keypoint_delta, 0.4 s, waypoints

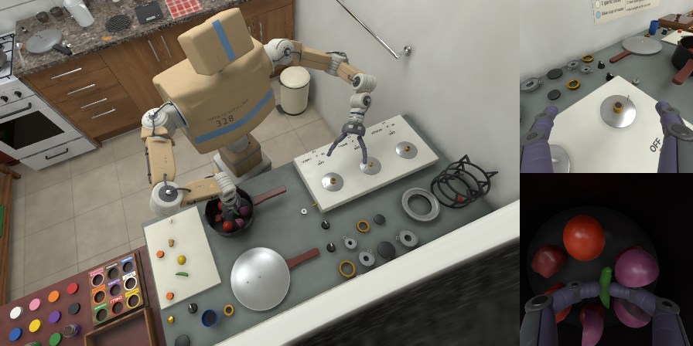R -210 1140 409, -1 100 0, 75 0 67, 7, tips 0 -14 129, 0 10 130. L 285 986 578, -25 53 -81, -96 0 30, 126, tips 0 75 146, 0 -74 147. Base. Camera 1970, -7 88 46, 100 8 0

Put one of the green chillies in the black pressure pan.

R499524500506499504496499495t500504498i500493496 L500500500500500500500500500i500500500 B500500500
